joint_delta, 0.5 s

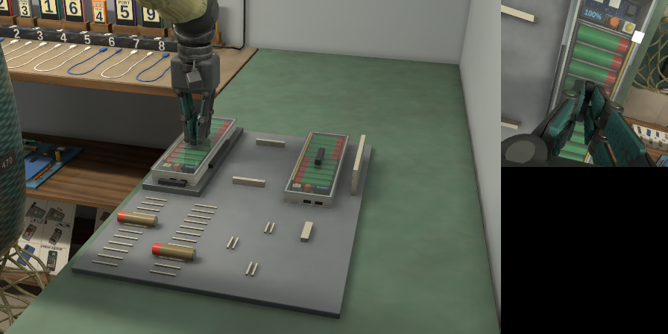R joints 132 9 67 114 -54 -64 -3, 513 170 71, 0 0 -100, -100 0 0, 11. Torso joints 458. Camera 879 -876 541, -22 87 -44, 97 25 1

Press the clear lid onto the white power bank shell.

R497496492505492512505489
